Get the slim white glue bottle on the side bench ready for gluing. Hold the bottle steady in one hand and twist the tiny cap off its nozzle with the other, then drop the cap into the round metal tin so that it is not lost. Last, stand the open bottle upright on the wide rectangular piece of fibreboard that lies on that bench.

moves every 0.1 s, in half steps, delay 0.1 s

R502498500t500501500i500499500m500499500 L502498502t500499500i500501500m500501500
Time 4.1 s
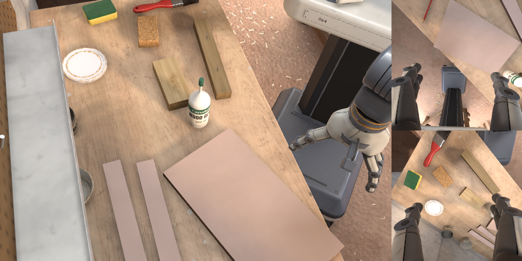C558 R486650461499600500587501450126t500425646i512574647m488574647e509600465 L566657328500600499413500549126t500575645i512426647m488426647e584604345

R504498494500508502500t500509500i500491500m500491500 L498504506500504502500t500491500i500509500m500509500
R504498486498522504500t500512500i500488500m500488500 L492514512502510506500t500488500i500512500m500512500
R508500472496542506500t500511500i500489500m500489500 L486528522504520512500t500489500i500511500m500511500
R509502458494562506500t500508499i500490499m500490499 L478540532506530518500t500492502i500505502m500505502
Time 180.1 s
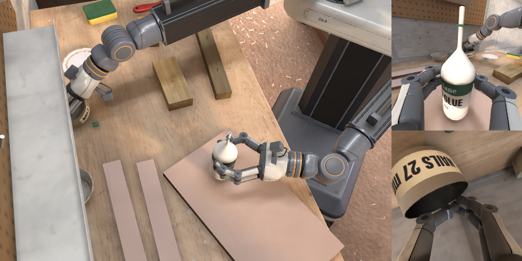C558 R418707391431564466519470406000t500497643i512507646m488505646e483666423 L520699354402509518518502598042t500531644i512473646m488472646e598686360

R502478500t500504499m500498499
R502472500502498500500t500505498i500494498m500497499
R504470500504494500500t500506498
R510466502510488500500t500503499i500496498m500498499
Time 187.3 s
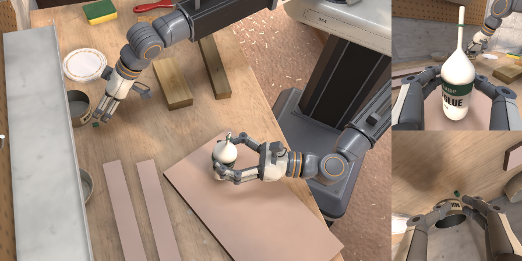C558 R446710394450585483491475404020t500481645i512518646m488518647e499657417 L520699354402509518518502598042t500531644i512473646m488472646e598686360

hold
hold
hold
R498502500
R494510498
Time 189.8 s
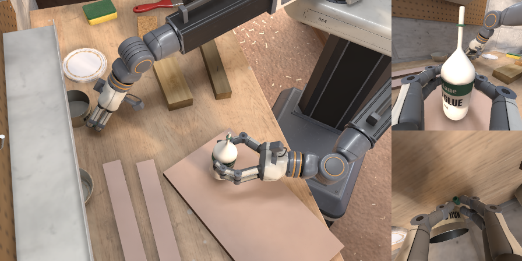C558 R441719392450585483491476403006t500489645i512511647m488511647e493665415 L520699354402509518518502598042t500531644i512473646m488472646e598686360

Rt500504501i500495500m500495500
Rt500499500i500501500m500495500
Rt500501499i500498499m500499499
Rt500504498i500495498m500498499
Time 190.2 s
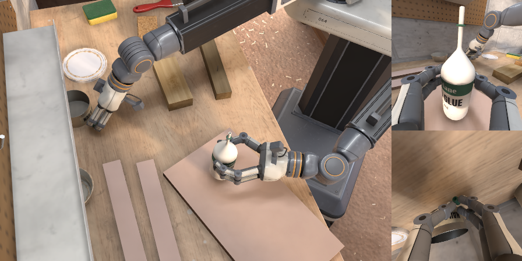C558 R441719392450585483491475404002t500490645i512511647m488506647e493665415 L520699354402509518518502598042t500531644i512473646m488472646e598686360

Rt500506498i500494498m500498498
hold
Ri500494498m500498499
Rt500503499
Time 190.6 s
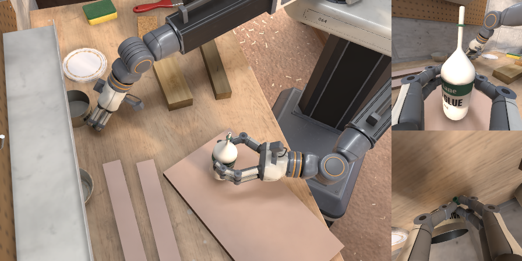C558 R441719391450585483491475404000t500492645i512510647m488505645e493665415 L520699354402509518518502598042t500531644i512473646m488472646e598686360

Rt500502499
hold
R502494502
R502490502
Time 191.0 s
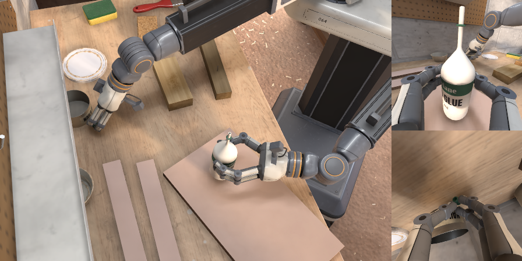C558 R441719391450585483491475404000t500492645i512510647m488504645e493665415 L520699354402509518518502598042t500531644i512473646m488472646e598686360

R502484502t500503499
R502480502t500501500i500497499m500501501
R502480500m500502501
R502480500t500501500m500501501
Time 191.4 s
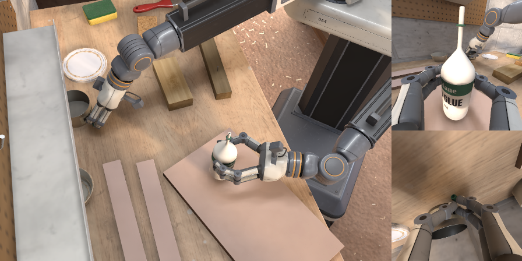C558 R441716392450585483491475404000t500493645i512507645m488505645e493663415 L520699354402509518518502598042t500531644i512473646m488472646e598686360

R502484502t500502499i500499500m500499500
R502488502i500498500
Rt500503499m500498499
Rt500503499i500498499m500498499
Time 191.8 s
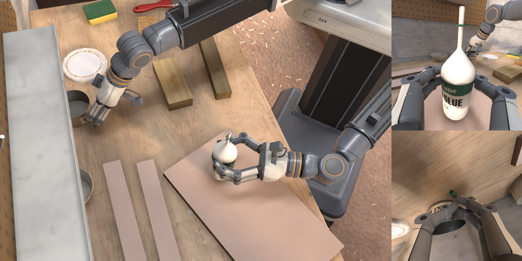C558 R441715392450585483491475404000t500494644i512506646m488505646e493661415 L520699354402509518518502598042t500531644i512473646m488472646e598686360

Rt500504499i500497499m500497499
Rt500501500i500499500m500499500
R504496502t500499500i500501500m500500501
R508492504500496496500t500494501i500506501m500506501
R512486504502490492500t500484501i500515501m500516501
R514480506504488490500t500479501i500521501m500522500
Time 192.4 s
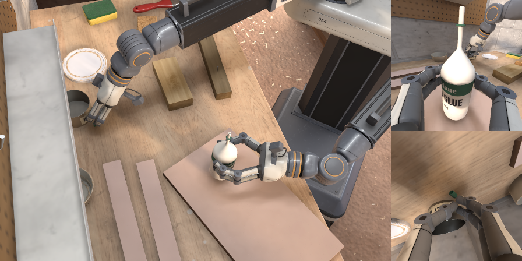C558 R442714392453586482493476403004t500489645i512510646m488510647e493660416 L520699354402509518518502598042t500531644i512473646m488472646e598686360

R516478508506486488500t500482500m500518500
R514480508504488488500i500511500
R512484506502490490500t500496500
hold
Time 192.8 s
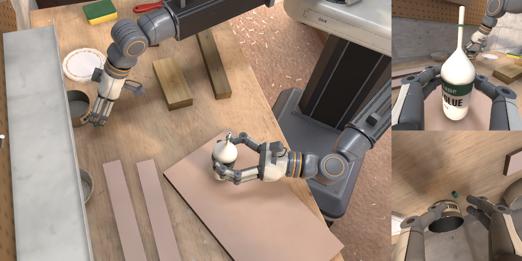C558 R444711393461590481499479402038t500472645i512527647m488527647e491656417 L520699354402509518518502598042t500531644i512473646m488472646e598686360

R504494502
hold
Li500528489
hold
hold
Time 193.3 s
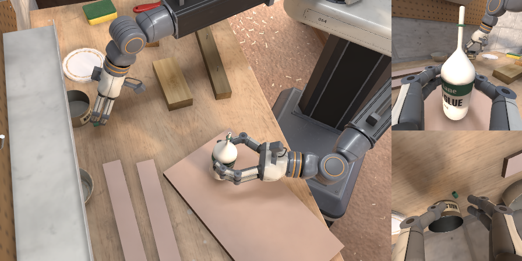C558 R445710393462591481500479402040t500471645i512528647m488528647e490655417 L520699354402509518518502598042t500532644i512473646m488472646e598686360

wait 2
R502498502
hold
R502496502
hold
Rt500497501i500502501m500503501
Rt500486504i500513503m500514503
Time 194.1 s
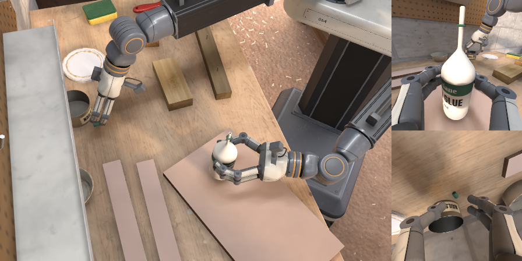C558 R445710393462591481500479402040t500471645i512528647m488528647e490655418 L520699354402509518518502598041t500532645i512473646m488472646e598686360

Rt500470504i500528503m500529503
Rt500464501i500539500m500539500
R502496502t500469497i500530498
Rt500481496i500521496m500520496
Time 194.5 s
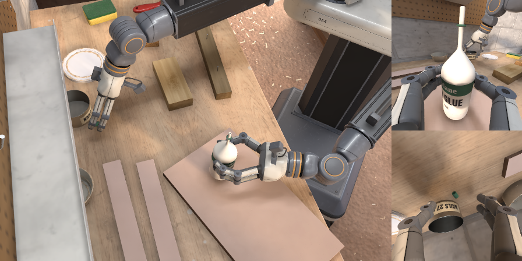C558 R445710393462591481500479402104t500439649i512560650m488560650e490655418 L520699354402509518518502598041t500532645i512473646m488472646e598686360

Rt500489496
Rt500495498
Rt500498499
Rt500509500i500492500m500492500
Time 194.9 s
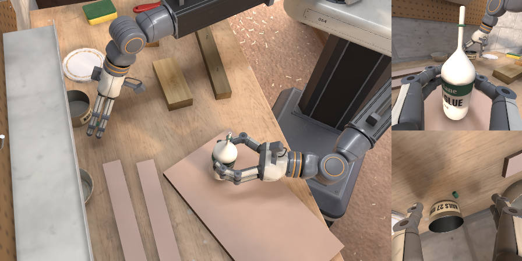C558 R445710393462591481500479402126t500425645i512574647m488573647e490655418 L520699354402509518518502598041t500532645i512473646m488472646e598686360

Rt500513500i500488500m500488500
Rt500512500i500489500m500489500
Rt500509499i500490499m500490499
Rt500506500i500489500m500489500
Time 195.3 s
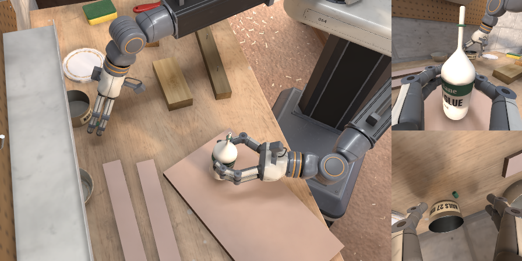C558 R445710393462591481500479402107t500438646i512562647m488561647e490655418 L520699354402509518518502598041t500532645i512473646m488472646e598686360

Rt500506500i500489500m500489500
Rt500506500i500488500m500488500
Rt500507500i500489497m500489497
Rt500507500i500489492m500489492
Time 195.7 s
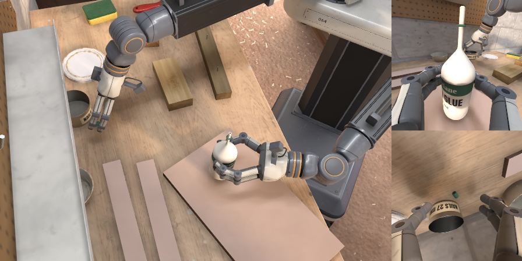C558 R445710393462591481500479402086t500445646i512548647m488548647e490655418 L520699354402509518518502598041t500532645i512473646m488472646e598686360

Rt500508500i500487487m500487486
Rt500509497i500488487m500488487
Rt500509493i500489491m500489491
Rt500509490i500490496m500490496
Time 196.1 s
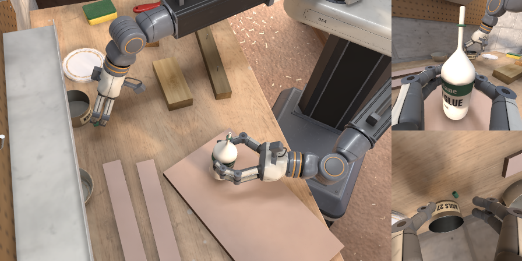C558 R445710393462591481500479402062t500454645i512533635m488533634e490655418 L520699354402509518518502598041t500532645i512473646m488472646e598686360

Rt500513487i500491499m500490499
Rt500511490i500495500m500495500
Rt500508494i500495500m500495500
Rt500505498i500495500m500496500
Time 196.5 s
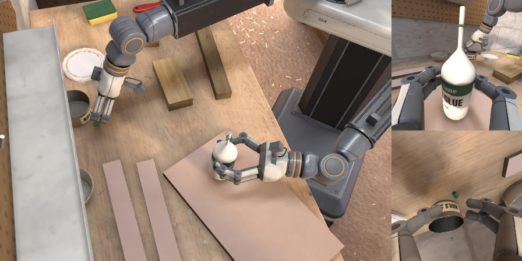C558 R445710393462591481500479402036t500470630i512523631m488522631e490655418 L520699354402509518518502598041t500532645i512473646m488472646e598686360

Rt500505500
Rt500505500
Rt500504499i500499499
Rt500509496i500494497m500495497
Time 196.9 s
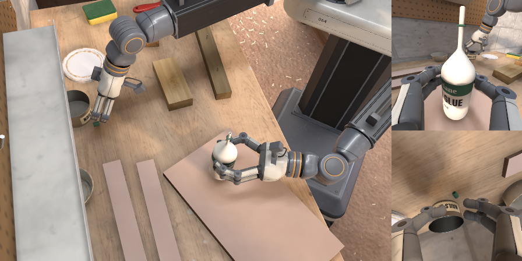C558 R445710393462591481500479402026t500475630i512518631m488518631e490655418 L520699354402509518518502598041t500532645i512473646m488472646e598686360

Rt500503500i500499500m500499500
Rt500506498i500496498m500495498
Rt500500502i500503501m500502501
R502498500m500502501
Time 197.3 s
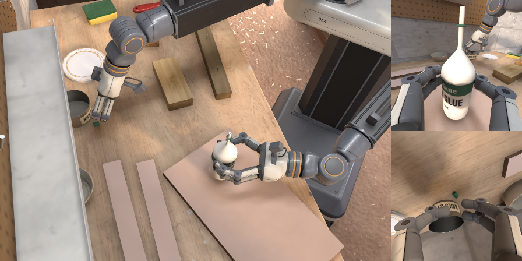C558 R445710393462591481500479402016t500482628i512515629m488515629e490655418 L520699354402509518518502598041t500532645i512473646m488472646e598686360

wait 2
R502496502
hold
R500498502
hold
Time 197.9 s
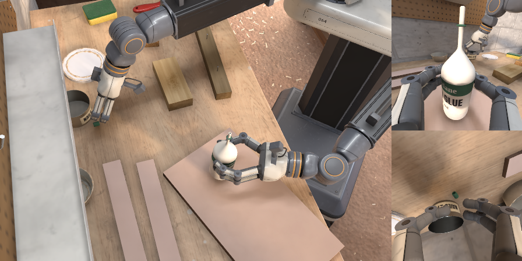C558 R444711393462591481500479402020t500481629i512518630m488517630e490655418 L520699354402509518518502598041t500532645i512473646m488472646e598686360

hold
hold
R502498500
hold
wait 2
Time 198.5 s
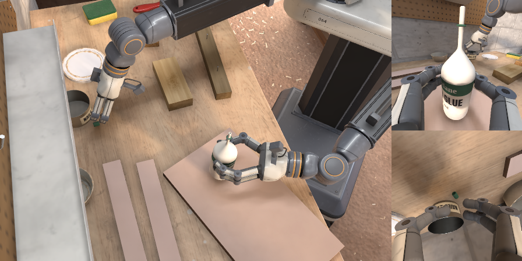C558 R444711393462591481500479402020t500481629i512518630m488517630e490655417 L520699354402509518518502598041t500532645i512473646m488472646e598686360

R502498502
hold
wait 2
R502498500
hold
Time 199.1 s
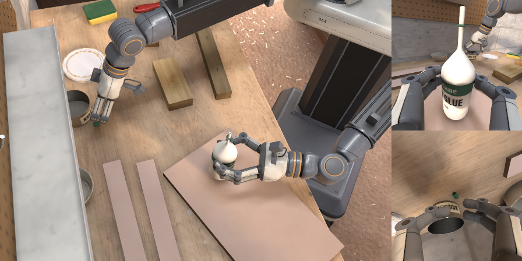C558 R444712393462591481500479402020t500481629i512518630m488517630e490656417 L520699354402509518518502598041t500532645i512473646m488472646e598686360

hold
R502496502
hold
R502498502
hold
R500498500
hold
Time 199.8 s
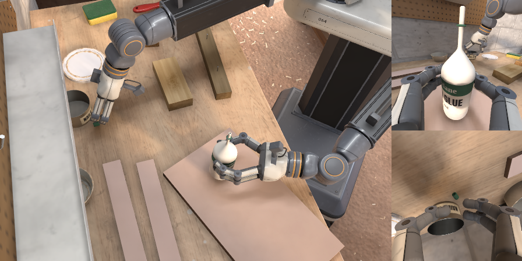C558 R444712393462591481500479402020t500481629i512518630m488517630e489656417 L520699354402509518518502598041t500532645i512473646m488472646e598686360

hold
hold
R502498502
hold
hold
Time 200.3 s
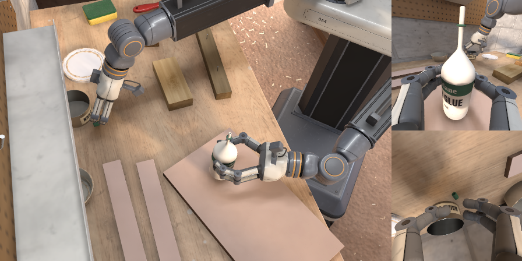C558 R444712393462591481500479402020t500481629i512518630m488517630e489656417 L520699354402509518518502598041t500532645i512473646m488472646e598686360

hold
R502498500
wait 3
R502498502
hold
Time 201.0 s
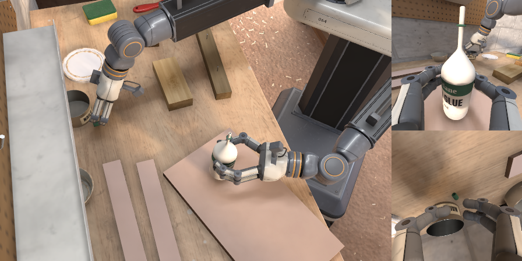C558 R444713393462591481500479402020t500481629i512518630m488517630e489657417 L520699354402509518518502598041t500532645i512473646m488472646e598686360

hold
hold
R498504500
R492512500500500498500
R488520498500500496500
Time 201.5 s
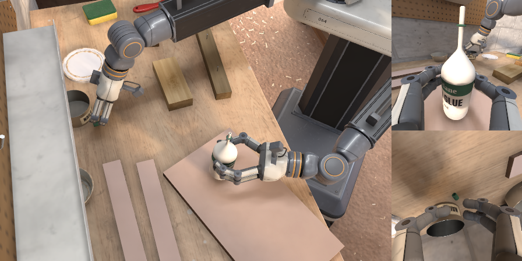C558 R443714392462591481500479402020t500481629i512518630m488517630e488658417 L520699354402509518518502598041t500532645i512473646m488472646e598686360

R488524498498498496500
R490524498498498496500
R490520498498500496500
R492516498498500498500
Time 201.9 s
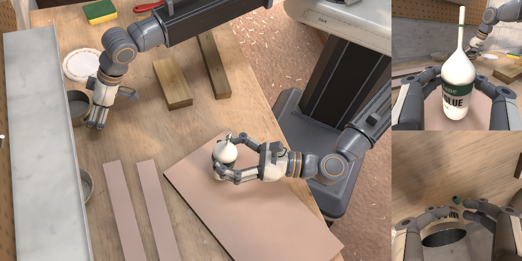C558 R441719392465591480500478402020t500481629i512518630m488517630e484662417 L520699354402509518518502598041t500532645i512473646m488472646e598686360

R496512498498500498500
R500506498
R500502500
hold
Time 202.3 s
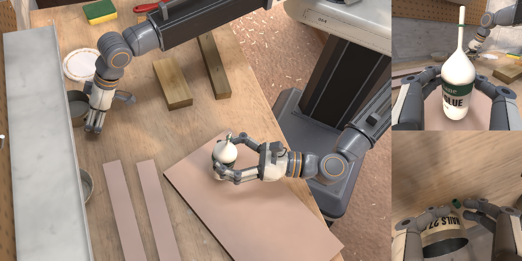C558 R439723391467592479500477403020t500481629i512518630m488517630e482665416 L520699354402509518518502598041t500532645i512473646m488472646e598686360

hold
hold
R504500500502500502500
R504502498504500502500
R504502498
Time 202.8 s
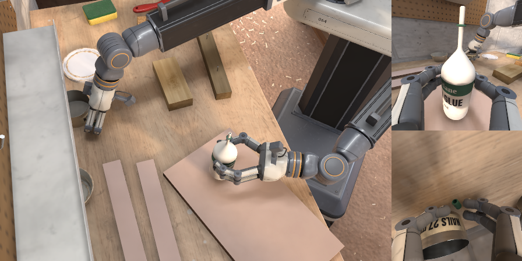C558 R439723391466592480500478402020t500481629i512518630m488517630e482665416 L520699354402509518518502598041t500532645i512473646m488472646e598686360

R502502500502500500500
hold
R502502500
Rt500499502
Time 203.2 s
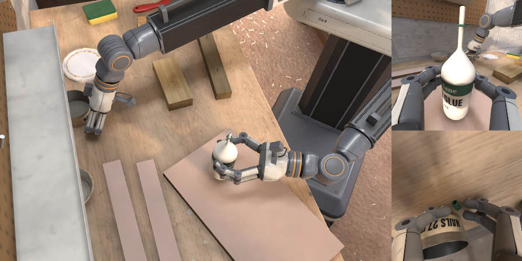C558 R439723391466592481500480402019t500482628i512518630m488517630e482665415 L520699354402509518518502598041t500532645i512473646m488472646e598686360

hold
Rt500503502i500496501m500496501
Rt500504501m500495500
Rt500504501i500495500m500495500
Rt500503501i500495500m500495500
Rt500502501i500495500m500495500
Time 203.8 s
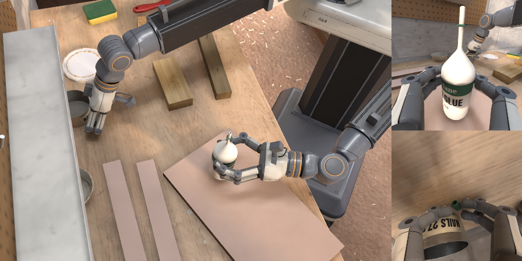C558 R439723391466592481500480402011t500486629i512514631m488513631e482665415 L520699354402509518518502598041t500532645i512473646m488472646e598686360

Rt500502501i500495500m500495500
Rt500503501i500495500m500495500
Rt500504500i500495500m500495500
Rt500500499i500499499m500499499
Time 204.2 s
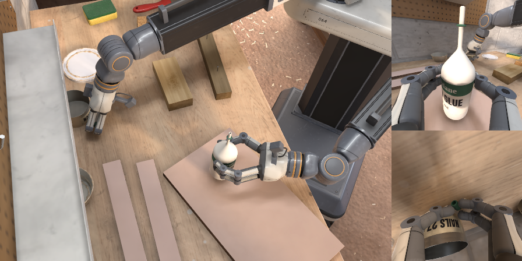C558 R439723391466592481500480402003t500488630i512510631m488507631e482665415 L520699354402509518518502598041t500532645i512473646m488472646e598686360

Rt500501498i500498498m500500498
hold
Rt500503499i500496499m500498499
hold
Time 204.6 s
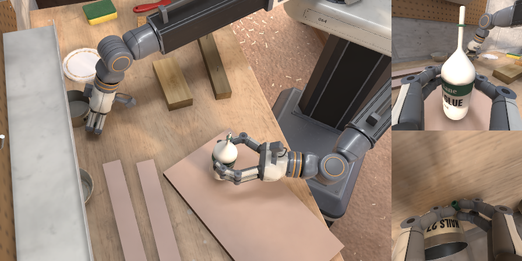C558 R439724391466592481500479402003t500489628i512510630m488506629e482665415 L520699354402509518518502598041t500532645i512473646m488472646e598686360

hold
hold
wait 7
R502494502
R502488502
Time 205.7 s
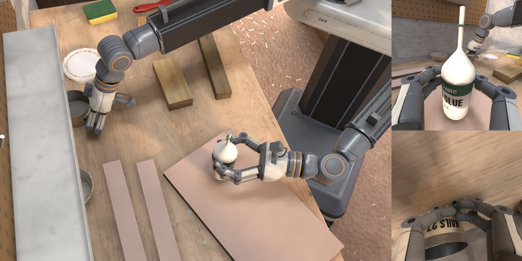C558 R439723391466592481500480402001t500489629i512511631m488504629e482665415 L520699354402509518518502598041t500532645i512473646m488472646e598686360

R502482502t500502499
R502478502t500501500i500497499m500501501
R502478502
R502482502t500501499
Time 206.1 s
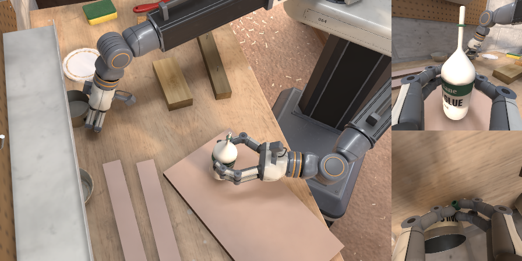C558 R439720391466592481500480402002t500489629i512510631m488505629e482662415 L520699354402509518518502598041t500532645i512473646m488472646e598686360

R502488502
R502492502
hold
hold
R502480502500500502500
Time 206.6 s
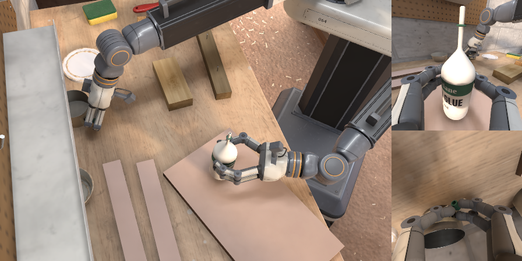C558 R439719391466592481500480402002t500489629i512510631m488505630e482661415 L520699354402509518518502598041t500532645i512473646m488472646e598686360

R502464502498500504500
R498452502498500506500
R494450506498500508500
R486454512496500508500
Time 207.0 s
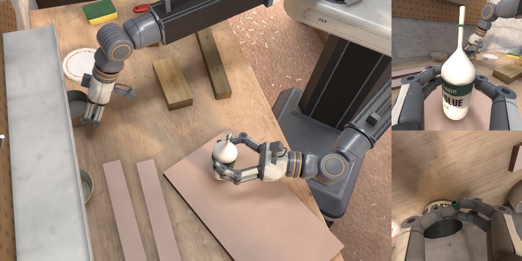C558 R438712391463591480501479402002t500489629i512510631m488505630e483655416 L520699354402509518518502598041t500532645i512473646m488472646e598686360

R478462518496500508500
R468474522496500508500
R462484524496500508500
R460494528496500508500
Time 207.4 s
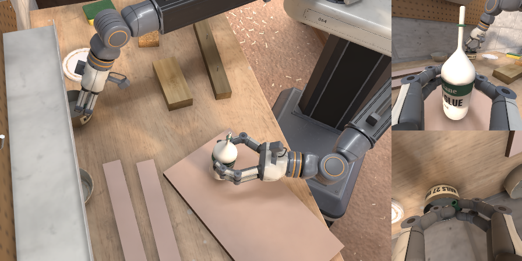C558 R433706395458588478502476403002t500489629i512510631m488505630e480652421 L520699354402509518518502598041t500532645i512473646m488472646e598686360

R464502526498500506500
R472508520498500506500
R482510516498500506500
R492508510
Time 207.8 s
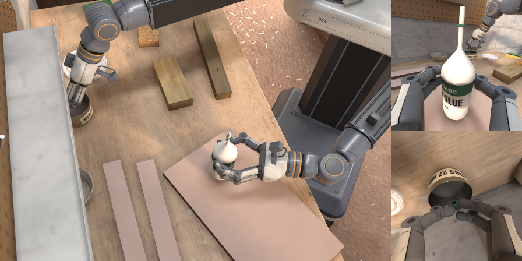C558 R425707400454586476503475403002t500489629i512510631m488505630e476655425 L520699354402509518518502598041t500532645i512473646m488472646e598686360

R498506504498500504500
hold
hold
hold
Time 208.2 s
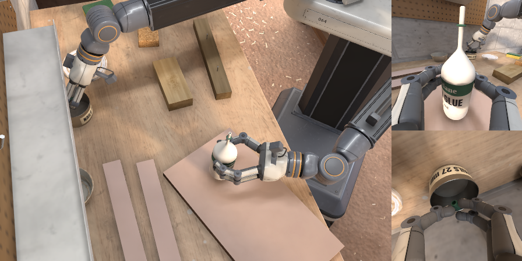C558 R424709401453585476504474403002t500489629i512510631m488505630e477656426 L520699354402509518518502598041t500532645i512473646m488472646e598686360

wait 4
R504498500t500501500i500498499
R504500500t500501500i500499500
Rt500498500i500502500m500502500
R502498502t500497500i500503500m500503500
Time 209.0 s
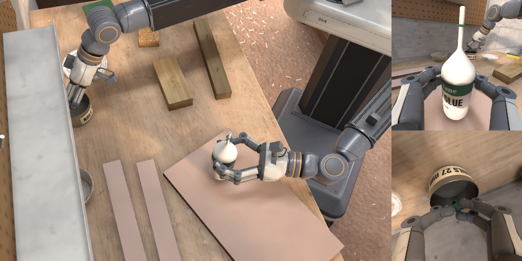C558 R425709400453585476504474403003t500488630i512511631m488505630e477657426 L520699354402509518518502598041t500532645i512473646m488472646e598686360

R502496502t500495500i500504500m500505500
Rt500493500i500507500m500511501
Rt500495500
hold
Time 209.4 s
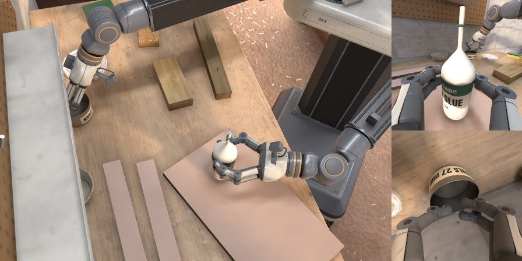C558 R424709400453585476504474403017t500482630i512517631m488514630e477657426 L520699354402509518518502598041t500532645i512473646m488472646e598686360

Rm500504500
Ri500500499
R502492502t500498500i500502499m500503500
R504476502t500489500i500511499m500511500
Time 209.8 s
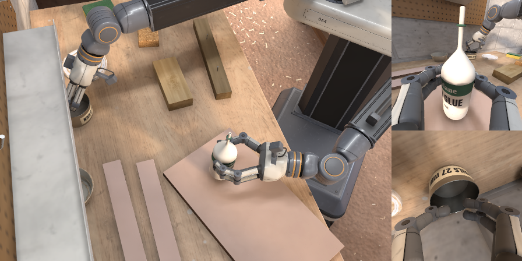C558 R424709400453585476504474403021t500480629i512518631m488518630e477657426 L520699354402509518518502598041t500532645i512473646m488472646e598686360

R506456500t500485502i500515502m500515502
R514434496m500512501
R522422494t500494501i500507501m500507501
R534414490
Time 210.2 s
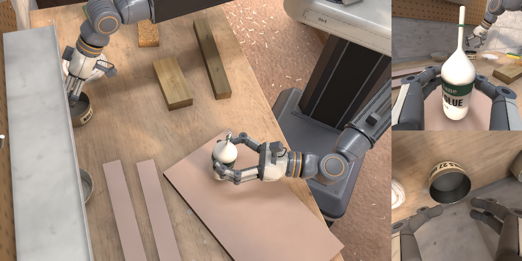C558 R427698400452585476503474403049t500466631i512532632m488532632e479647425 L520699354402509518518502598041t500532645i512473646m488472646e598686360

R542416485
R552420483
R556426481
R550442483
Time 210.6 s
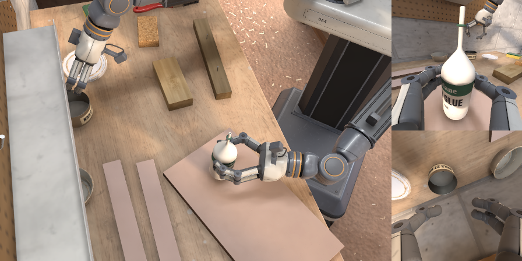C558 R436682396452585476504474403050t500466631i512533632m488533632e488633422 L520699354402509518518502598041t500532645i512473646m488472646e598686360

R536460490
R520480494
hold
hold
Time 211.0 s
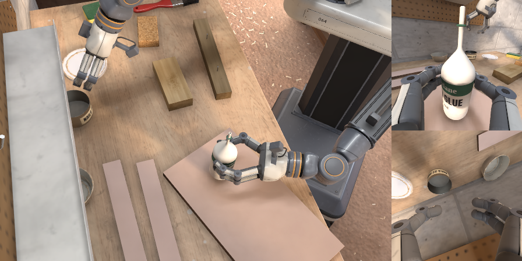C558 R441677394453585476503474403050t500466631i512533632m488533632e492629421 L520699354402509518518502598041t500532645i512473646m488472646e598686360

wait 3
R502496504
hold
R502496502
hold
